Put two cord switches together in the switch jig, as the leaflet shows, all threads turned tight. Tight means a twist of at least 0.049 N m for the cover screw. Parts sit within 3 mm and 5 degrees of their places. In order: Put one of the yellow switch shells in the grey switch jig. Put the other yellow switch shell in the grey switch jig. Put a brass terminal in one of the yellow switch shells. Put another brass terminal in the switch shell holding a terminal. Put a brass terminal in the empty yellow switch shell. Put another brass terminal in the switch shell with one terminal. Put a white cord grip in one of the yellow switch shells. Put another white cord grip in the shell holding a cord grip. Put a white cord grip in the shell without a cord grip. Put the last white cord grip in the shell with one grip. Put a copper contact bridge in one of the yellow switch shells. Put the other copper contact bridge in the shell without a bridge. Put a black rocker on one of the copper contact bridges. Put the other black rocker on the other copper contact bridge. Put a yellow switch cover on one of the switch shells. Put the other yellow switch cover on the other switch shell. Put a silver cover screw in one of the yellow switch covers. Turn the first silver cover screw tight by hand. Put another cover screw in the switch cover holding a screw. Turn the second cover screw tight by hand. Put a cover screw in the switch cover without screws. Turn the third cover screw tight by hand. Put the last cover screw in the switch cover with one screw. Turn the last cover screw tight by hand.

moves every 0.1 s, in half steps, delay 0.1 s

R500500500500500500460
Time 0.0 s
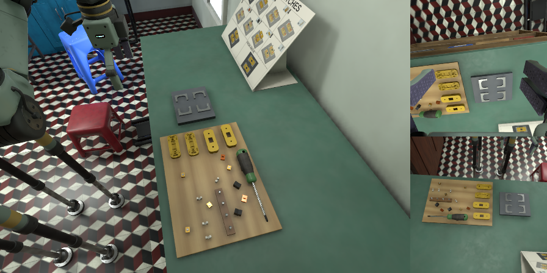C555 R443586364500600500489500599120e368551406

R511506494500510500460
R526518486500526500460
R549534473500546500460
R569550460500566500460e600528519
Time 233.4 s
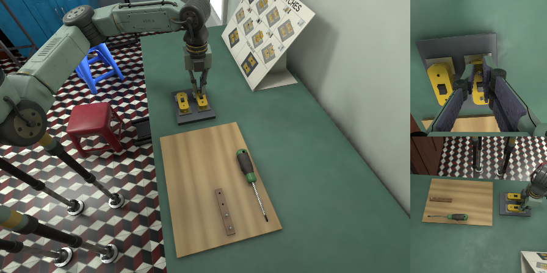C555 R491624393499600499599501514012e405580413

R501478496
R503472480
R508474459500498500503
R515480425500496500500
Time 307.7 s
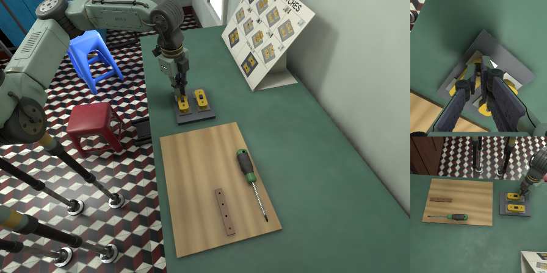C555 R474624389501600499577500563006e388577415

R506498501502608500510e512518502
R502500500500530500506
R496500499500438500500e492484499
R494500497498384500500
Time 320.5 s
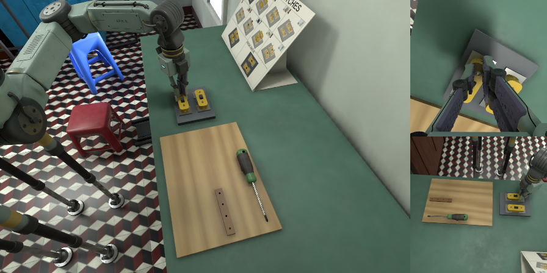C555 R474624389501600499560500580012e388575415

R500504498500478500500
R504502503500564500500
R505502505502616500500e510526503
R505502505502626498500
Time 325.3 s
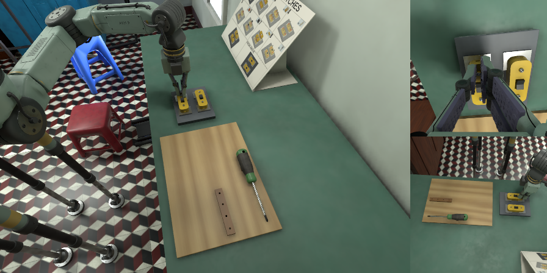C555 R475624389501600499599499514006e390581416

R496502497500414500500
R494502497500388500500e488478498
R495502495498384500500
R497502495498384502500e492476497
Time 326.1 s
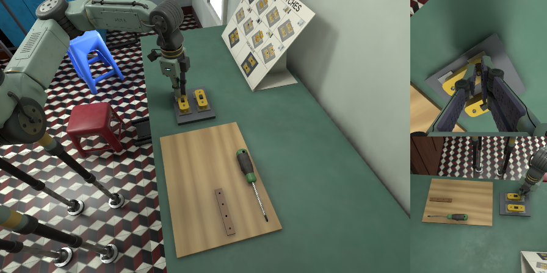C555 R474624388501600499543500590006e387576415

R505502505502628498500e512524502
R508502503502628498500
R506502503502612498510e508518501
R502502500500530500506
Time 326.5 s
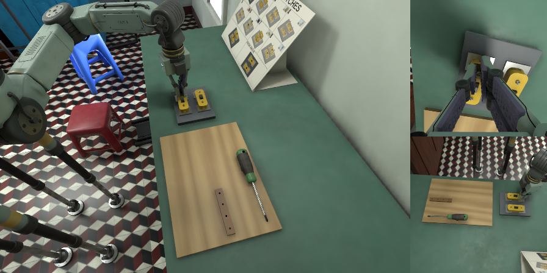C555 R475624389501600499596499526006e390580416

R496502499500440500500e494488499
R494504497498386500500e488480498
R495504495498376500500
R495504493498376502500e492476497
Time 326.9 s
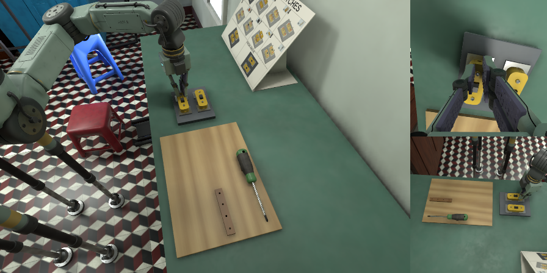C555 R474624389501600499579499562011e388577415

R497504493498388502488
R500502498500470500500
R502502502500560498500e500514502
R505502507500614498500
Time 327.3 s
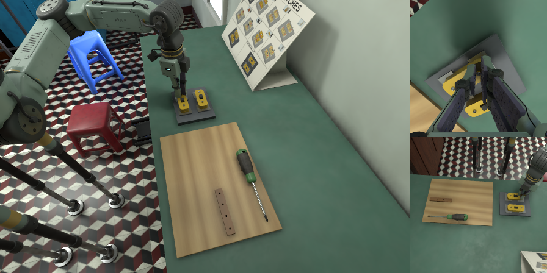C555 R474624388501600500543500590007e388576415

R505502505500626500500e508524503
R506502503502628500500
R506502503502612498510e508516501
R502502502500528498506
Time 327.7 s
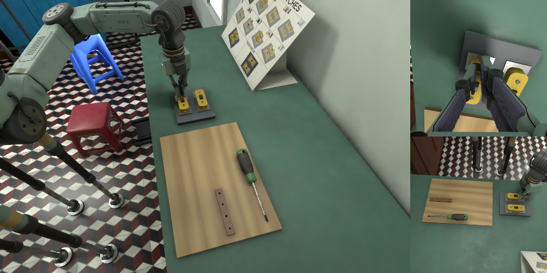C555 R475624389501600499596500526006e390580416

R498502500500440500500
R494502497498388502500e490480498
R495504495498378502500
R495504495498376500500e488472496
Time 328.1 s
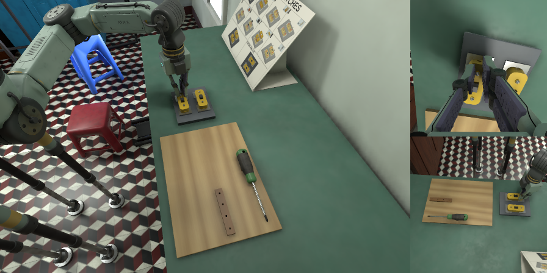C555 R474624389501600499579500562012e388577415

R497504493500388500488
R499504496500466500500
R504502503500554500500e504516503
R505502505500604500500
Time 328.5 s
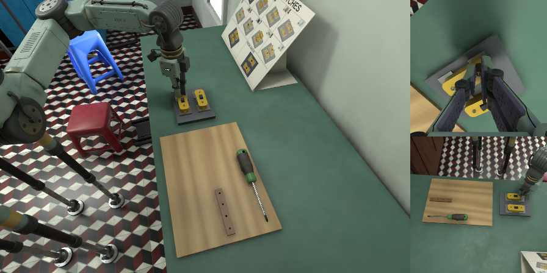C555 R474624388501600500541500591007e388576415

R505502505500616498500e506524503
R506502503500618498500
R506502503502610498500e508516501
R504502503502574500500
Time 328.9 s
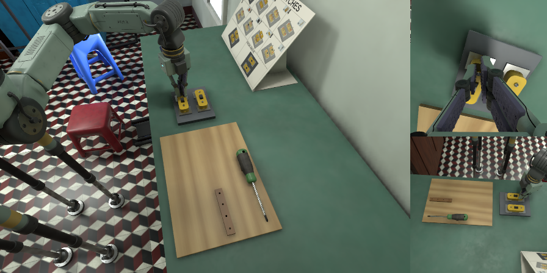C555 R475624389501600499593499536006e389580416

R502502500
R500502500500508500500
hold
hold
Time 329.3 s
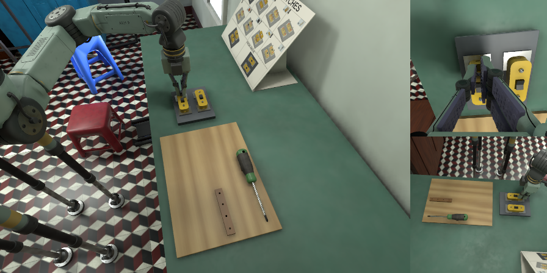C555 R475624389501600499599499515005e390580416

R500502500500502500510
R500502500500502500506
hold
hold
R500502500500494500500
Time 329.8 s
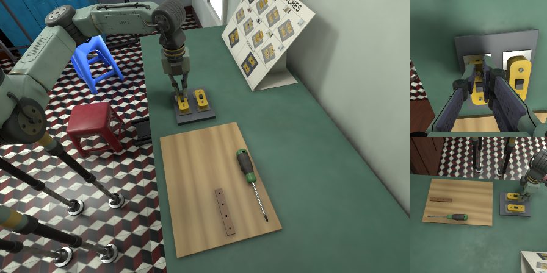C555 R475624389501600499599499515011e390580416

R498502500500454500500
R494502499498408500500e490486498
R492504497498380500500
R495504495498386502488e492474497
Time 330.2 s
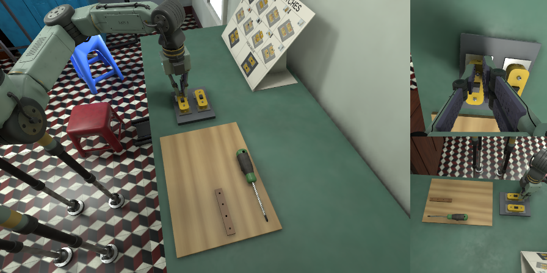C555 R474624389501600499584499554011e388578416

R499504496500424502500
R500502498500470500500
hold
hold
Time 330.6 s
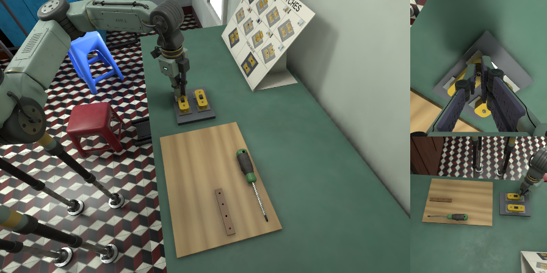C555 R474624389501600500553500585006e387575415

hold
R502502500500508500500
R504502503500550500500
R505502505500594500500e506520503
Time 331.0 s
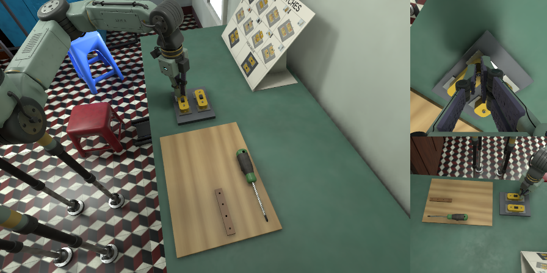C555 R474624389501600500556500583005e388576415

R505502505500622498500
R506502503500620498500e506526503
R504502501502580498500
R502502500500534500500
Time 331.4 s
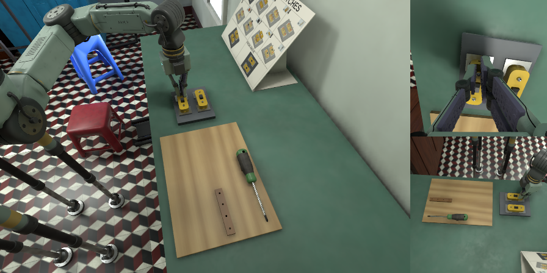C555 R475624389501600499598499521006e389580416

R500502500500510500500
hold
R500502500500502500510
R500502500500502500506
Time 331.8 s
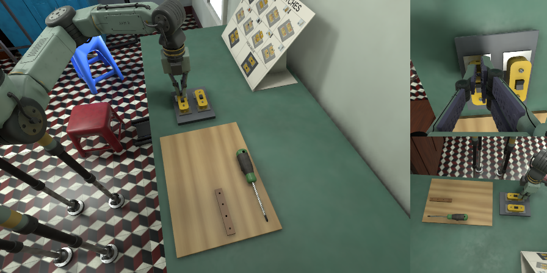C555 R475624389501600499599499515006e390581416

hold
hold
R500502500500494500500
R498502500500454500500e496492499
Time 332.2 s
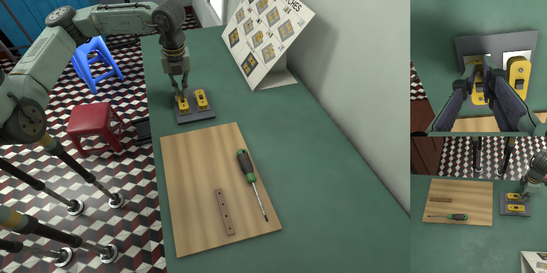C555 R475624389501600499599499515012e390581416

R494502497500408502500e492482499
R493504495498382502500
R495504495498384500488e492478497
R498504498498422500500
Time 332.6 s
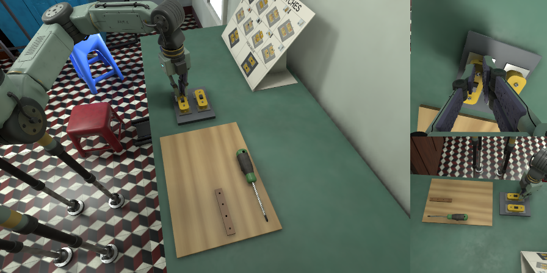C555 R474624389501600499571500570012e388577415

R500502498
R500502500500494500500
R500502500
hold
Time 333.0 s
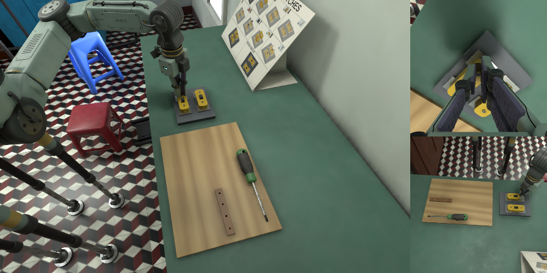C555 R474624389501600499553500585006e388576415

hold
hold
R502502500500508500500
R504502503500550500500
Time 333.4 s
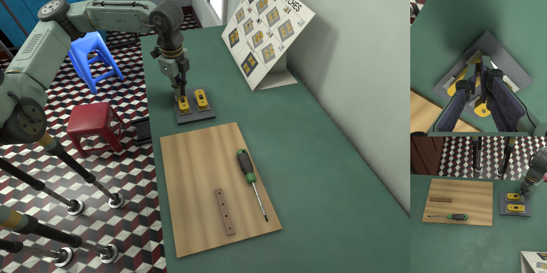C555 R474624389501600499553500585005e388576415

R505502505500594500500e506520503
R505502505502622498500
R506502503502616498500e508516501
R504502501502578498500
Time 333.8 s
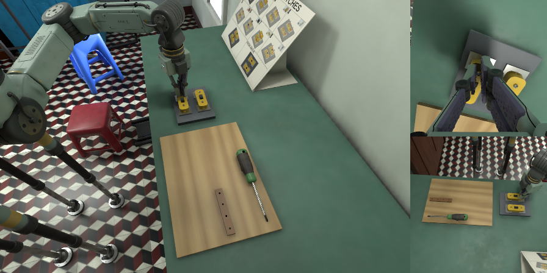C555 R475624389501600499593499538006e389580416

R502502500500536500500
hold
hold
R500502500500502500510
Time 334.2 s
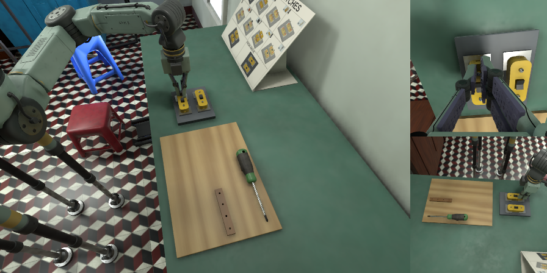C555 R475624389501600499599499515006e389580416

R500502500500502500506
hold
hold
R500502500500494500500
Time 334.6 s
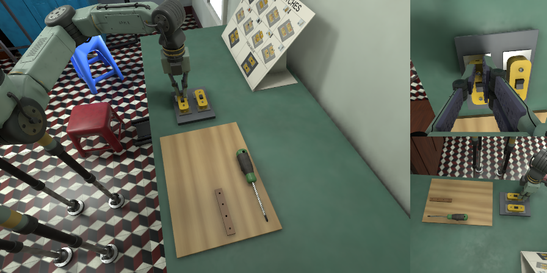C555 R475624389501600499599499514011e390580416

R498502500500452500500
R494502499500408500500e492486499
R494504497498382502500
R495504495498386502488e490480498
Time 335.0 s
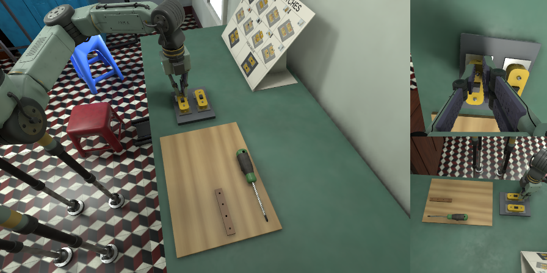C555 R474624389501600500584499553011e388578416

R499504496498424500500
R500502498500470500500
hold
R500502500500500500500
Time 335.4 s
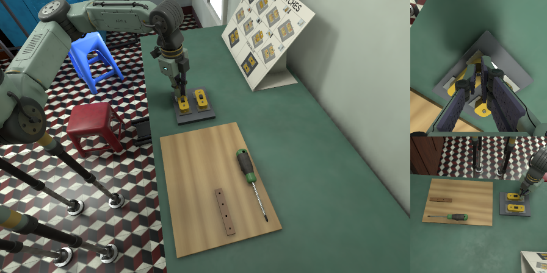C555 R474624389501600499553500585006e388576415

hold
hold
hold
R502502500500508500500
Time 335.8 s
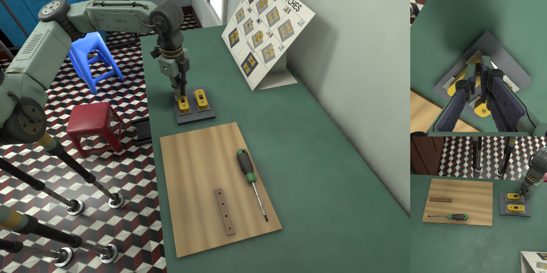C555 R474624389501600499553500585006e388576415

R504502503500550500500e504508501
R505502505500594500500
R505502505500618498500e510522502
R506502503502618498500
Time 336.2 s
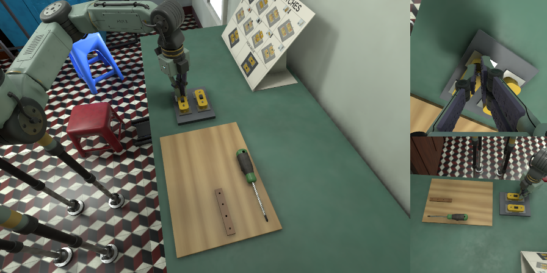C555 R474624389501600499583500556006e389579416

R504502503502578498500
R502502500
hold
R500502500500504500500
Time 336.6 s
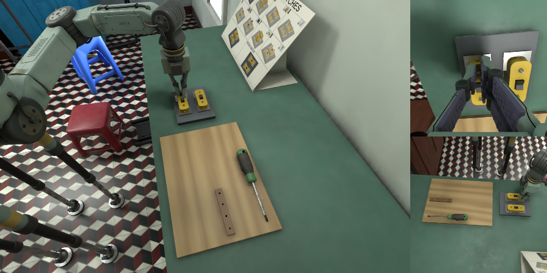C555 R475624389501600499599499515006e390581416

hold
hold
R500500500500502500510
R500500500500500500506
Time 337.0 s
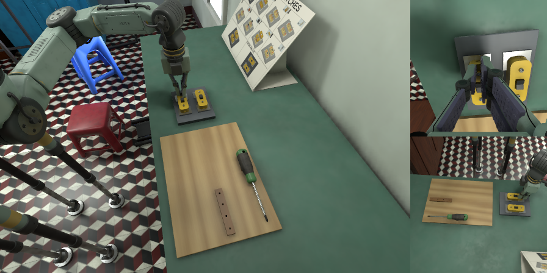C555 R475624389501600499599499514006e390581416

hold
R500500500
R500500500500502500500
hold
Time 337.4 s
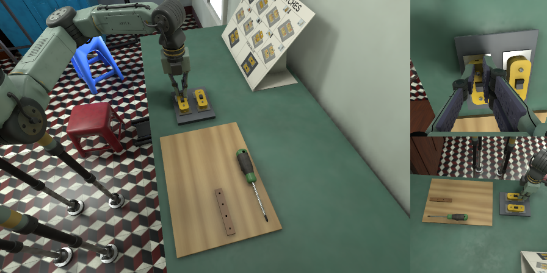C555 R475624389501600499599499514012e390581416

hold
hold
hold
R500488500e498478498
R500476500500500500540e499464496
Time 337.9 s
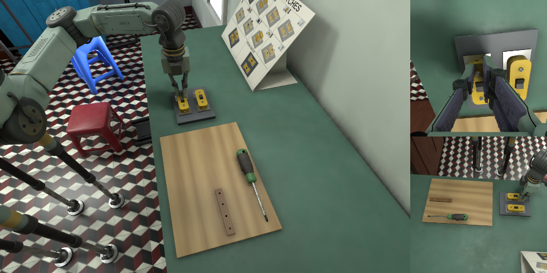C555 R475624389501600499599499514012e390580416

R500460500500500500540e497460495
R500448498500500500540e495446491
R502426490500500500540e498428486
R503410478500500500540e509428481
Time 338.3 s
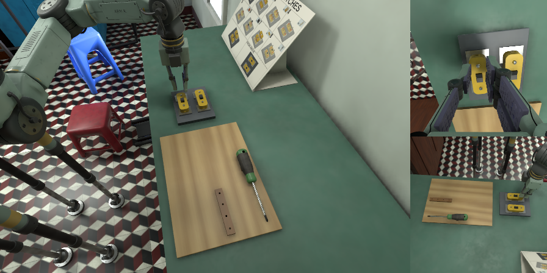C555 R475613389501600499599499514030e389569414

R505406464500500500540e519438481
R507414453500500500540
R505436456500500500540
R503458464500500500540
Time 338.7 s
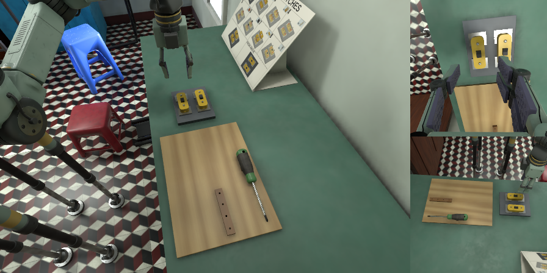C555 R476596380501600500599499514066e393558410

R503480478498500502540
R503492490498500500535
hold
R500500502500500500500
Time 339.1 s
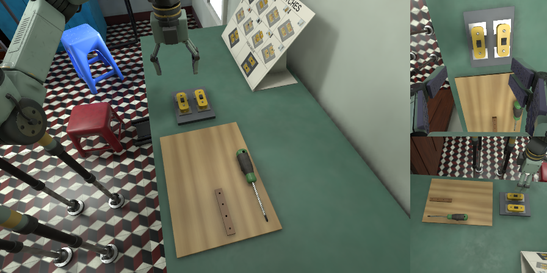C555 R477593378501600499599499514101e395557410

hold
hold
hold
hold
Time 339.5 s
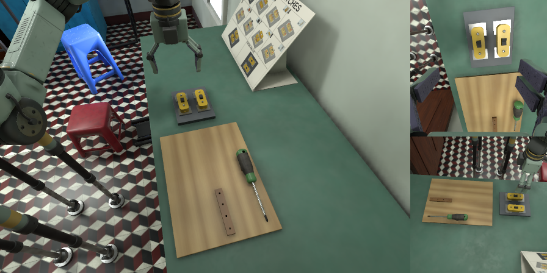C555 R477593378501600499599499514110e395557409

hold
hold
hold
hold
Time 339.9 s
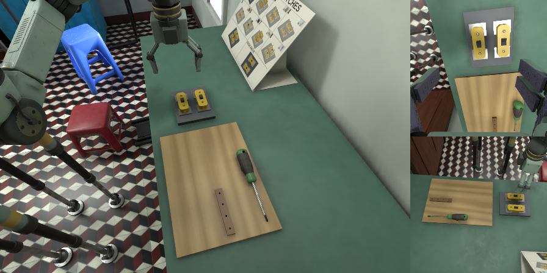C555 R477593378501600499599499514110e395557409

hold
hold
hold
hold
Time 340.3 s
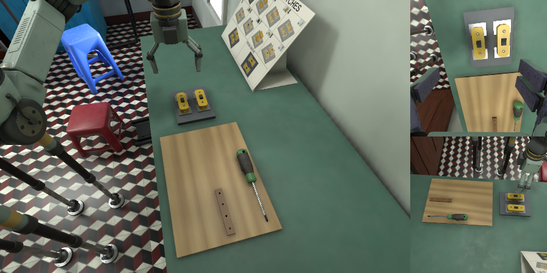C555 R477593378501600499599499514110e395557409

done
